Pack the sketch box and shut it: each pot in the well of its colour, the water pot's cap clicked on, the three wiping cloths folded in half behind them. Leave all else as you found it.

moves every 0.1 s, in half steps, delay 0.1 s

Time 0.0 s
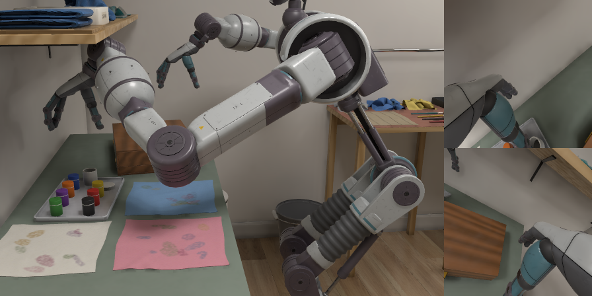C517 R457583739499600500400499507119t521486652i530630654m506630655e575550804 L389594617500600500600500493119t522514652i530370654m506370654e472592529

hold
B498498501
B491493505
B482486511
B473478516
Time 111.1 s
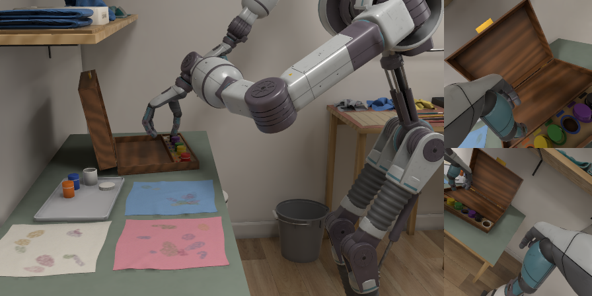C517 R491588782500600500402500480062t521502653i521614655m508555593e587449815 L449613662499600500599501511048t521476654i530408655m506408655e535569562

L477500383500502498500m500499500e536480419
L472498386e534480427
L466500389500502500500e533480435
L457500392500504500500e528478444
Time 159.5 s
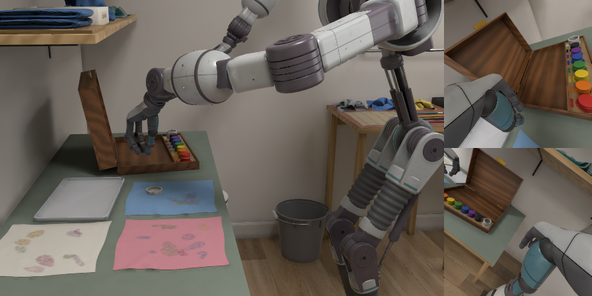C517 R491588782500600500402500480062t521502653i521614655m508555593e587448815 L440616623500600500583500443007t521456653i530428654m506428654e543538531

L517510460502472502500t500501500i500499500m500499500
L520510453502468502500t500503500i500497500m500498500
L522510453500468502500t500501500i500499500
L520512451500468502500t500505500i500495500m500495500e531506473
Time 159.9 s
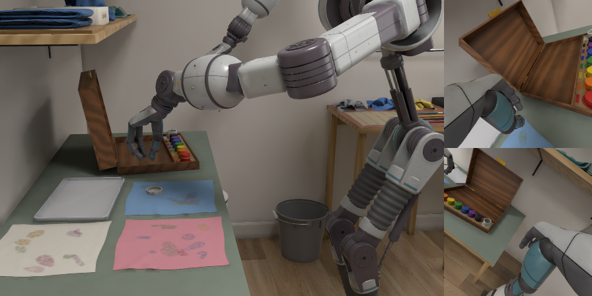C517 R491588782500600500402500480062t521502653i521614655m508555593e587448815 L443618614498600500592502462014t521459653i530425654m506425654e550541525

L520512453500468500500t500501500i500499500m500499500
L520512453500468500500t500504500i500497500m500497500
L520512453500468500500t500501500i500499500m500499500
L518514454500468502500t500504500i500496500m500495500
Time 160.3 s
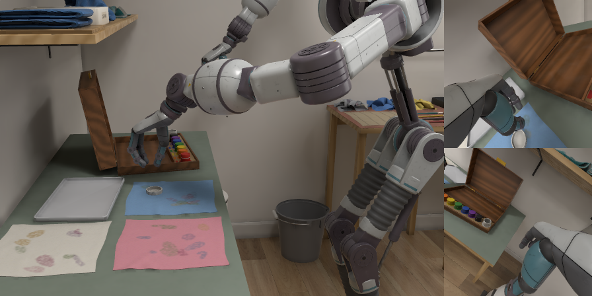C517 R491588782500600500402500480062t521502653i521614655m508555593e587448815 L447620604498600500599502484021t521463653i530422654m506422654e556543520

L517516460500470502500t500501500i500499500m500499500
L513520468500478500500t500504500i500496500m500496500
L510526475500486500500t501506500i500494500m500494500
L505530483t501509500i500491500m500491500
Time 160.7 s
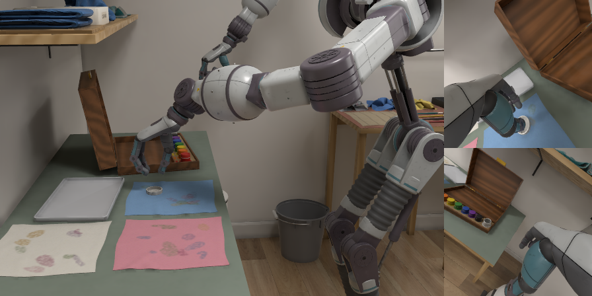C517 R491588782500600500402500480062t521502653i521614655m508555593e587448815 L450624597497600501600503501029t521467653i530417654m506417654e560546518

L504534488t500511500i500489500m500490500e504508503
L501530494t500511500i500490500m500490500
L501524496
L500520498
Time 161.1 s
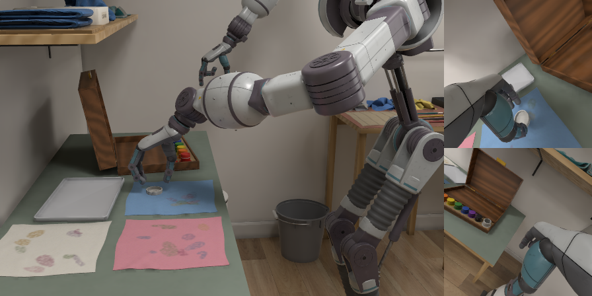C517 R491588782500600500402500480062t521502653i521614655m508555593e587448815 L451630595497600500600503501054t521479653i530405654m506405655e561548518

L500510498
L500504500
hold
hold
hold
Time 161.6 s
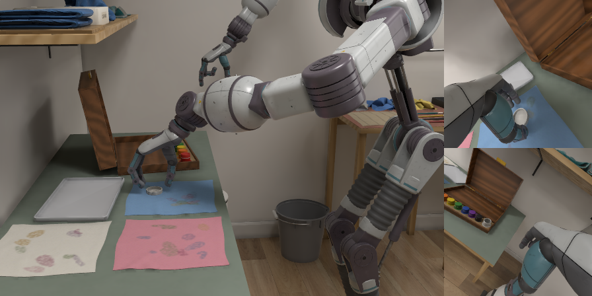C517 R491588782500600500402500480062t521502653i521614655m508555593e587448815 L451632595497600500600503501056t521480653i530404654m506404655e561548519

hold
L500502500
L500506500
L500508498500498500500
L498510498
L498510500
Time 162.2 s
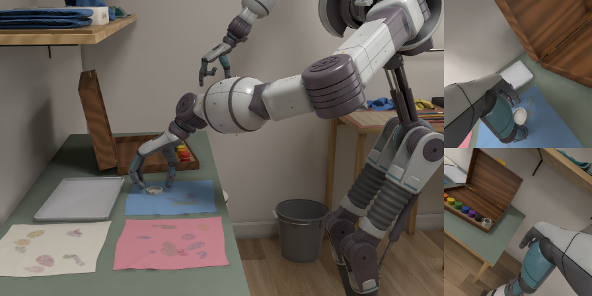C517 R491588782500600500402500480062t521502653i521614655m508555593e587448815 L451633595497600500600503502056t521480653i530404654m506404655e561549519

L500510500
L500508500
L500510498
L500510500
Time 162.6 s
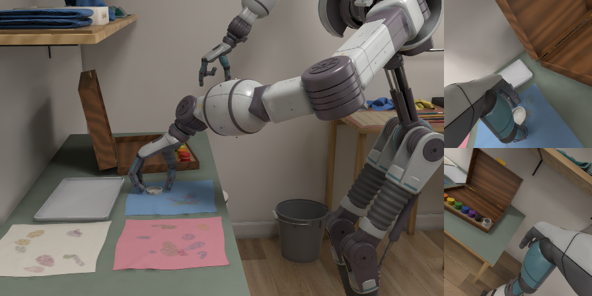C517 R491588782500600500402500480062t521502653i521614655m508555593e587448815 L451635595497600500600503502056t521480653i530404654m506404655e561550519

L500510500498500500500
L500508500
hold
L500500500
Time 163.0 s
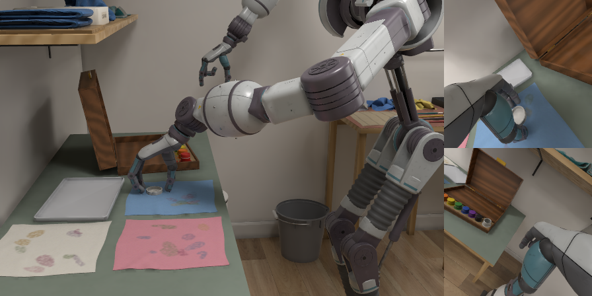C517 R491588782500600500402500480062t521502653i521614655m508555593e587448815 L451636595498600499600502502056t521480653i530404654m506404655e561551520

hold
hold
hold
Lt500499500
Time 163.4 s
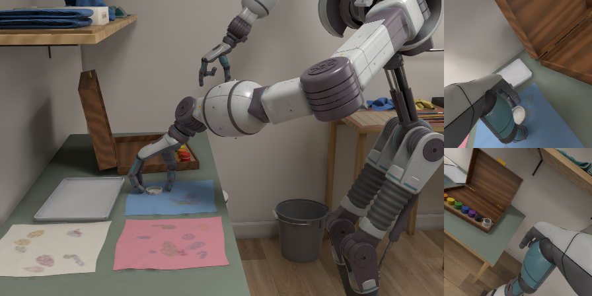C517 R491588782500600500402500480062t521502653i521614655m508555593e587448815 L450636595498600499600502502056t521481653i530404654m506404655e561551520

hold
L500502500
L500504500
L500506500
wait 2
L500506498
Lt501497500i500502500m500503500
Lt500495500i500505500m500505500
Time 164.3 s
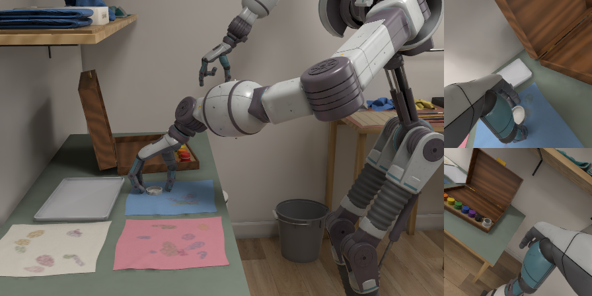C517 R491588782500600500402500480062t521502653i521614655m508555593e587448815 L451636595498600499600502502055t521480653i530405654m506404655e561551520

Lt500495500m500505500
Lt500495500i500505500m500505500
Lt500495500i500504500m500505500
Lt500495500i500504500m500505500
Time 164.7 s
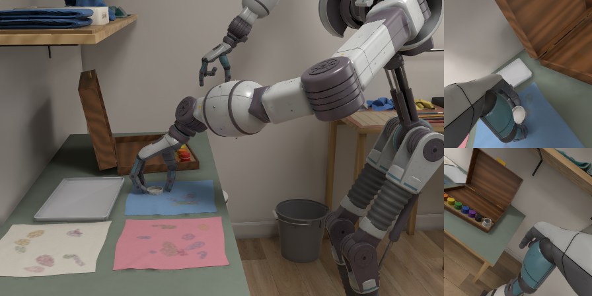C517 R491588782500600500402500480062t521502653i521614655m508555593e587448815 L451636595498600499600502502047t521479654i530411654m506411655e561551520

Lt500494500i500504500m500505500
Lt500493500i500504500m500505500
Li500504500m500505500
Lt500497499i500504500m500500499
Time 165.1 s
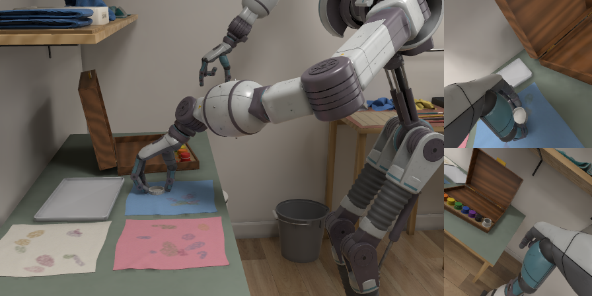C517 R491588782500600500402500480062t521502653i521614655m508555593e587448815 L451636595498600499600502502042t521478654i530416655m505416655e561551520

Lt500495499i500501500m500502499
L498506500t500491498i500502499m500503499
Lt501489499i500503499
hold
hold
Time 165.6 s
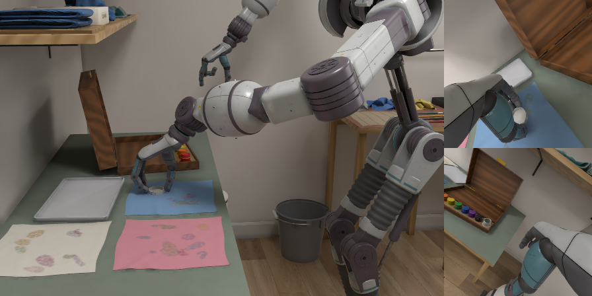C517 R491588782500600500402500480062t521502653i521614655m508555593e587448815 L451636595498600499600502502041t521477653i530416654m505416655e561551520

hold
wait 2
L498502500
hold
L500498500502500502500
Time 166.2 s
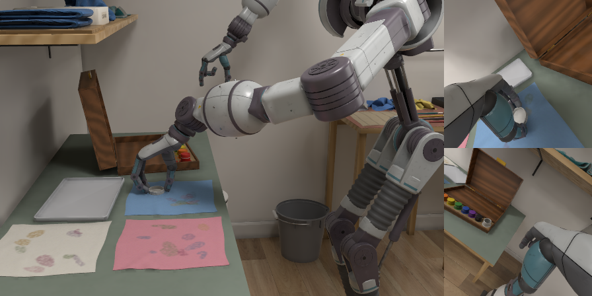C517 R491588782500600500402500481062t521502653i521614655m508555593e587448815 L451636595498600499600502502040t521477654i530416654m505416655e561551520

L500494498
L500492498t500492499
L500490500t500493499i500502500
L500492502
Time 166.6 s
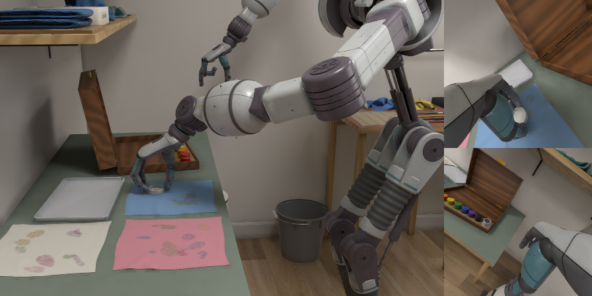C517 R491588782500600500402500480062t521502653i521614655m508555593e587448815 L451634595497600500600503502040t522476654i530415655m505416655e562550519

L500494500
Li500503499
hold
hold
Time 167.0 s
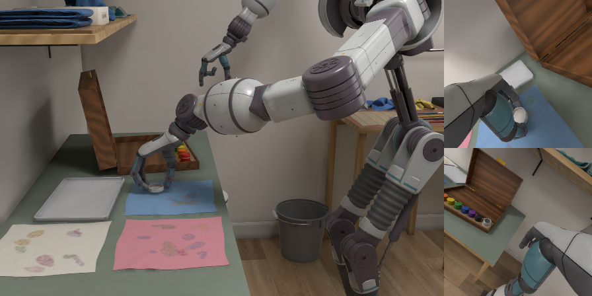C517 R491588782500600500402500480062t521502653i521614655m508555593e587448815 L451634595497600500600503502040t522476653i530415655m505415655e562550519

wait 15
Rt500499500i500501500m500500501
Rt500496500i502505500m499501513
Rt500491500i505508501m498514539
Rt501488499i507509500m497550556
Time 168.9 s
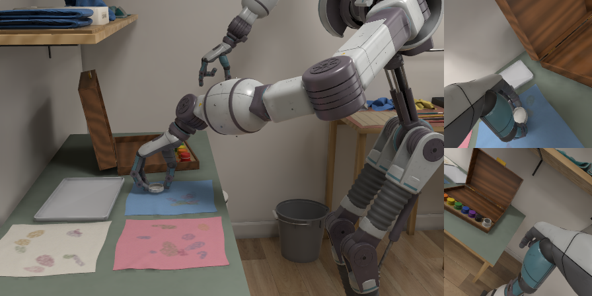C517 R491588782500600500402500480070t521497653i523620655m508556610e587448815 L451634595497600500600503502040t522476653i530415654m505415655e562550519

Rt501489498i506510498m498565545
Ri504507498m499553520
Rm500527502
Rm500515500
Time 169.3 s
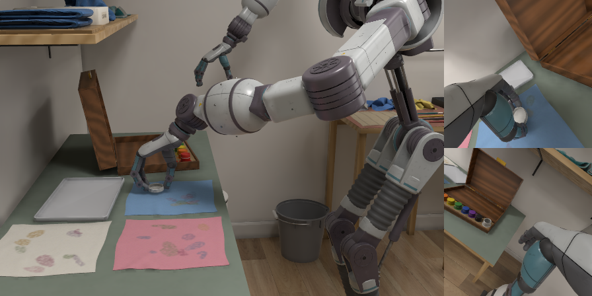C517 R491588782500600500402500480118t522487652i530629653m505621654e587448815 L451634595497600500600503502040t522476653i530415654m505415655e562550519

hold
hold
hold
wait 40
Re509508508
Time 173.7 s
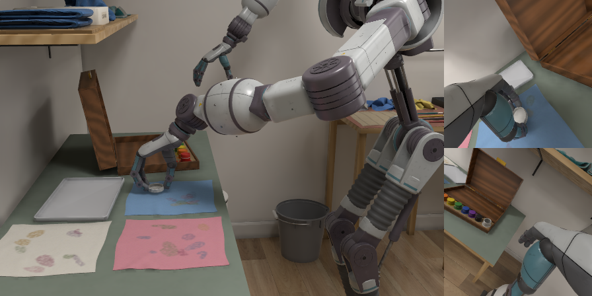C517 R491588782500600500402500480119t522487652i530629653m505630655e587448815 L451634595497600500600503502040t522476653i530415654m505415655e562550519

Re514514512
Re516516515
Re514516512
Re516518515
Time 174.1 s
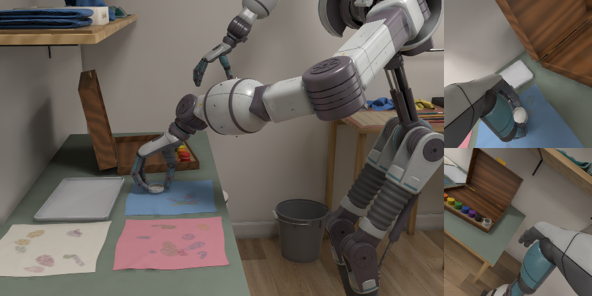C517 R491588782500600500402500481119t522487652i530629653m505630655e590451818 L451634595497600500600503502040t522476653i530415654m505415655e562550519

Re516520515
Re518522515
Re519524517
Re521528520
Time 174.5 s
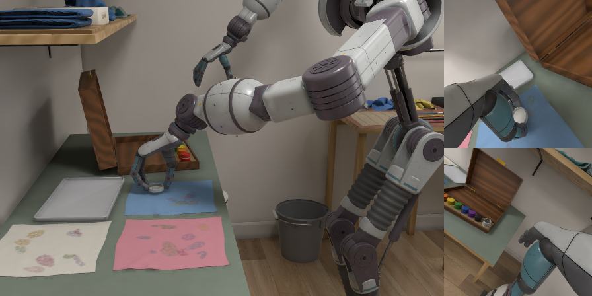C517 R491588782500600500402500481119t522487652i530629653m505630655e593456821 L451634595497600500600503502040t522476653i530415654m505415655e562550519

Re523530520
R500502500e525536520
Re527540521
Re527542521
